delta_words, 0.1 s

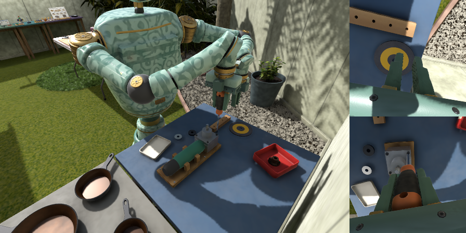R 150 367 569, -1 100 0, 79 1 -61, 29. L 268 471 746, 0 100 -1, 74 0 68, 16. Base. Camera 585, -3 58 81, 100 5 0

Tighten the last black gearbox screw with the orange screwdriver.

R right 0 ccw 5 close 29 L right 0 B500500500
